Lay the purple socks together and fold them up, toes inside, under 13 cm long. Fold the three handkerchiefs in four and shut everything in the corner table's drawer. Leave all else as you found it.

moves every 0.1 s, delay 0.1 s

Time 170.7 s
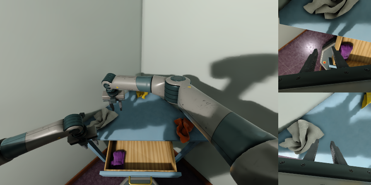C548 R464676370500600500600500501042e541590338 L430685315501600499593500538050e357612273 E500549

R509501503500515500500 L497493513499475499500
R509501503500516500500 L497494513499474499497
R509501504500516500500 L496494513499474499500
R509501504500517500497 L496495513499474499497
R509501504500517500500 L497495513499474499500
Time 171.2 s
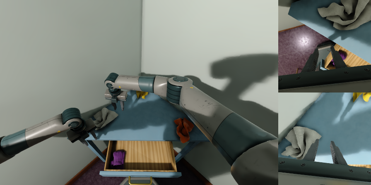C548 R467676372500600500598500479038e543591338 L428682321503600497574500567041e358613273 E500549

R509501504500518500500 L497495513500475500500e505507499
R510501504500519500500e503506498 L498496513500474500500
R511501505500520500497e505507497 L498497513500475499497
R512502505500521500500 L499498513500474499500
R511502505501521500500 L499499513499474498500
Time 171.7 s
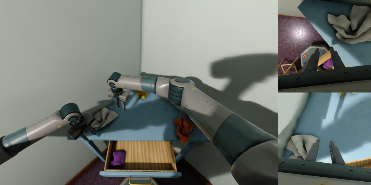C548 R470677374500600500589500455036e545593337 L427682326505600498547500588038e359615273 E500549

R510502504501519500500 L499500513499474499500
R509501504500518500500 L499500513500475498500
R509501504500516500500 L499501512500475499500
R508500504500515500497 L500501512500475498497
R508500503500513500500 L500502512500474498500
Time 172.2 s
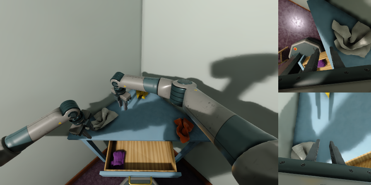C548 R473679376500600500576500435032e547595337 L427682331508600499514500599035e361618272 E500549

R507500502500511500500 L500502512500474498500
R506500502500510500500 L500502512501474498500
R505500501501508500500 L500502513501474498500
R504500501501506500500 L500503512501475498500
R503500500500504501500 L501503512501475498500
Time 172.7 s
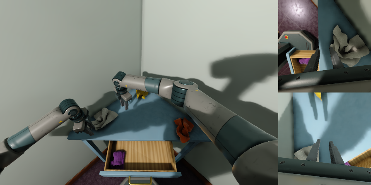C548 R475679377500600500567500425033e549595337 L426683337511599502479500598035e364621271 E500549

R502499500500503501500 L501503511501476499500e511513497
R501499499 L500502511501478499500e511513497
L500502509501481499500
L500502507501484499500
L501501505501487499500
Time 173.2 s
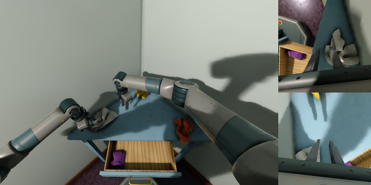C548 R476679377500600500565500424033e549595337 L426685341512599506452500588035e367625269 E500549

L501500504501491499500
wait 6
L502499499
hold
hold
L502500498500503501497
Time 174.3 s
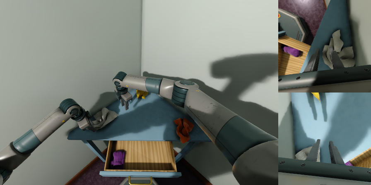C548 R476679377500600500565500424033e549595337 L426685342512599508445500584035e368626269 E500549

L503501498500506501500
L504503497499512501500
L505505497499516501500
L506506496499520502500
L507508496499521502500
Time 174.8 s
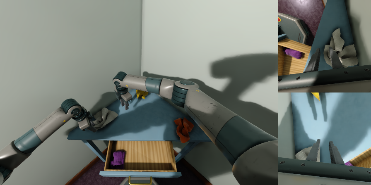C548 R476679377500600500565500424033e549595337 L427686341512599506456500590032e368625271 E500549

L507509496500519502497
L506509497500515502500
L504510498
L502511498
L501513498
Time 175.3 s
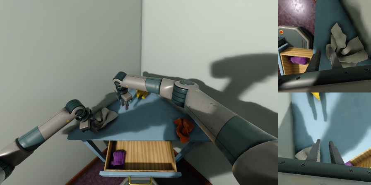C548 R476679377500600500565500424033e549595337 L429690340510599503476500597029e369625273 E500549

L501514498500501501500
L501515498
L501514499500500501500
L501511500
L501508500
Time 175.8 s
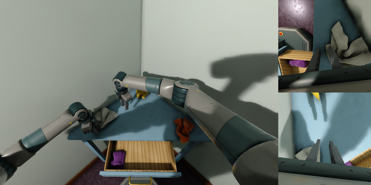C548 R476679377500600500565500424033e549595337 L429696340509600502477500597029e370627272 E500549

hold
hold
hold
hold
L501499499500500501497
L501499500500500501490
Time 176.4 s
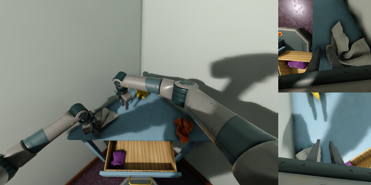C548 R476679377500600500565500424033e549595337 L429698340509600503477500597029e370627272 E500549

L500499501
L500499503500500500491
L499499503
L500499504500500500495
L500499504
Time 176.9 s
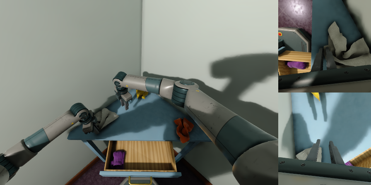C548 R476679377500600500565500424033e549595337 L429698341508600503477499597006e371627273 E500549

L499501504
L499501504
hold
L500501502500500500490
hold
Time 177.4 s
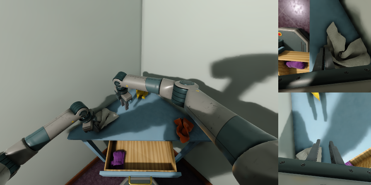C548 R475679378500600500565500424033e549596337 L429697343509600503477499597003e371627275 E500549

hold
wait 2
R499500498500499500500 L500501499501499500500
R496502497 L500500499503499500500
R491505495500498500500 L500500499506498499500
R486508493500497500500 L500498499509497498500
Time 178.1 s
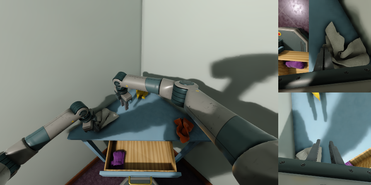C548 R475679377500600500565500424033e548596336 L429697344509600504477498597002e370627273 E500549

R481511491500496500500 L501497499512496498500
R478514490500496500500 L501495500514496497500e492502473
R476516489500496500500 L502495500515495498500
R476517489501496500500 L501494500515496498500
R477517490501496500500 L502494500515496498500
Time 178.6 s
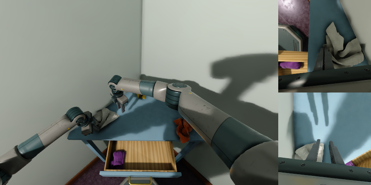C548 R467685374500600500569500427033e539598334 L429696344511597520471484594002e367628263 E500549

R480517491501496500500 L502494499514497498500
R485517493 L502495499511497499500
R489516494500497500500 L501496499508498499500
R494516496
R497516497
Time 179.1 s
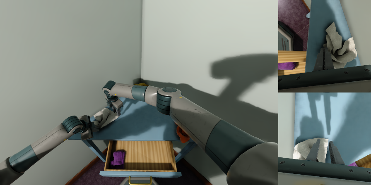C548 R460692372500600500572500431033e530601330 L429695344512593535467470590002e366628256 E500549

R500516498
R501516499
R501513499
R501510499
hold
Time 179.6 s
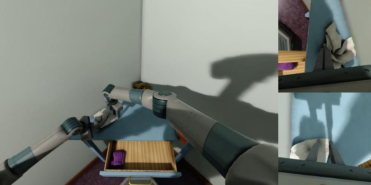C548 R459698371500600500573500431033e527603328 L429695344512592536467469589002e365628255 E500549

hold
hold
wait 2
R501501499500500500497
hold
hold
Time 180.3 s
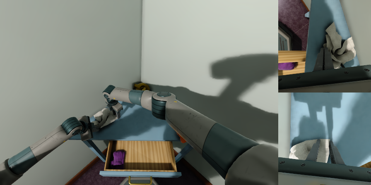C548 R459699372500600500573500431030e527603328 L429695344513592536467469589002e365628255 E500549

hold
R501501499500500500494
R500501500
R500501500500500500490
R499501501500500500490
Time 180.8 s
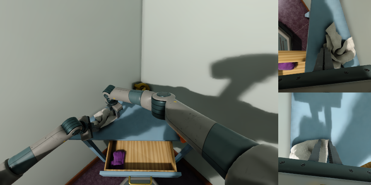C548 R459699372500600500573500431015e526603328 L429695344513592536467469589002e365628256 E500549

R498501501500500500494
R498501502
R498501501500500500497
R498501502
hold
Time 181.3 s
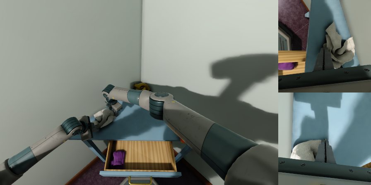C548 R458699373500600500573500431002e523603327 L429695344513592536467469589002e365628256 E500549

R499501501
R499501501
hold
R499501500
R500501500
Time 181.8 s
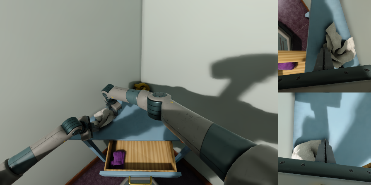C548 R457699374500600500573500431002e521602326 L429695344513592536467469589002e365628256 E500549

R501499499500501501500
R502496499
R504491498500502501500
R505485497499502502500
R506482496498503502500
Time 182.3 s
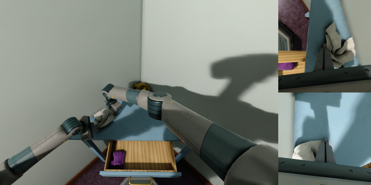C548 R457697373499600500572500430002e525602327 L429695344513592536467469589002e366628255 E500549

R506483496
R505487497
R503492498499501501500
R502496498
hold
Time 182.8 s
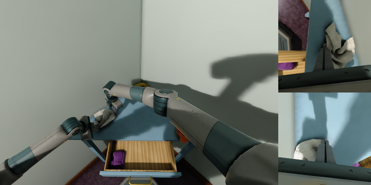C548 R459693373498600498570500429002e529601330 L429695344513592536467469589002e365628255 E500549

hold
hold
hold
Re496508494
Re496514490
Re495519487
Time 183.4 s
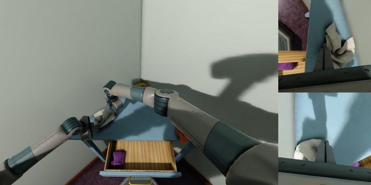C548 R459693372498600497570500429002e529602329 L429695344513592536467469589002e365628255 E500549

Re494519486
R501499499e492519485
Re491518485
Re490517484
hold
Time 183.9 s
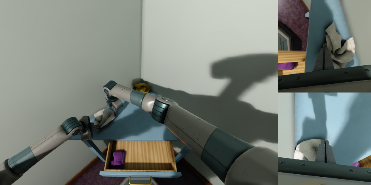C548 R459693373497600497570500429002e527610324 L429694344513592536467469589002e365628255 E500549

hold
hold
hold
hold
R503497499e500502497 L502498500
R506496498500501501500 L504496500
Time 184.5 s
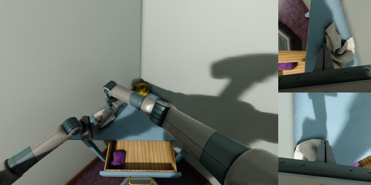C548 R459692373497600498570500429002e527612322 L429694344513592536467469589002e366628255 E500549

R512493498500503502500 L508492501
R517490498500505503500 L512489501501501500500
R523487499500506504500 L517485502
R527485498500507505500 L520483503500502500500
R531482498500508506500 L522480504500502500500
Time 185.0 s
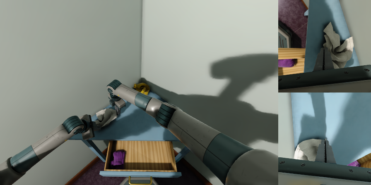C548 R465689372493600498566503425002e537616322 L434691345513592537468469589002e367629258 E500549

R534480497500509506500 L525478505500502500500
R536478498501510507500 L526476505500502500500
R538478497501510506500e547514494 L527474506500502500500
R538477497501511507500 L527474506500503499500
R537476497501510506500 L527474507500503499500
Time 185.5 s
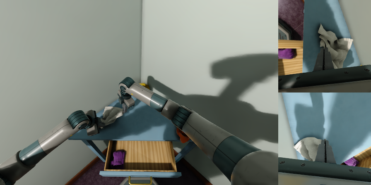C548 R478681372485599501555509417002e556622320 L443682347514592536470469590002e372632265 E500549

R536477497501510506500 L526475507501503499500
R533477497502510506500 L526475507501503499500
R532477497502510505500 L524474508501503500500
R531476497503510505500 L524474509500504500500
R532473498503510504500e532504490 L525472511501505500500
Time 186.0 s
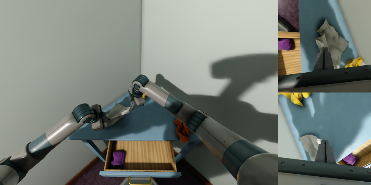C548 R491672371478597506542516411002e572625317 L452672350517592536474469591002e378633274 E500549

R533472498504511505500e532504489 L526470513501506500500
R534469498504511505500e531504488 L527468514501507500500
R535468497505512505500 L527467516501508500500
R535466497505512505500 L528466518502508500500
R534466497505512504500 L528465519502509500500
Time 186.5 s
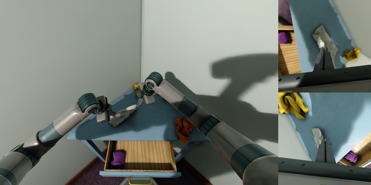C548 R503661370473595516526523406002e585627311 L462661356520591536482468593002e385632287 E500549

R533465497505512504500 L528465519502509500500
R533465498506512503500e532491495 L527465519502509500500
R532467497506512503500e535486497 L526467518503509500500
R530468497505511503500e533485498 L524468518503509499500e510478536
R527470497505510503500 L522470516502508499500e507476534
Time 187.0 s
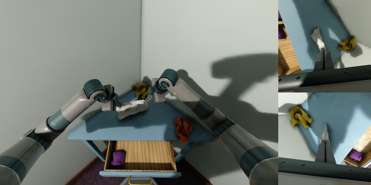C548 R516648369472592528510532406002e598624308 L473648363524590536493465593002e392627301 E500549

R524472498505509502500 L519472515502508499500
R521476498504508502500 L517476513502507499500
R518480498503507501500 L514480511502506500500
R513485498502505501500 L511485508
R509489498502504500500e510492501 L508489505501503500500
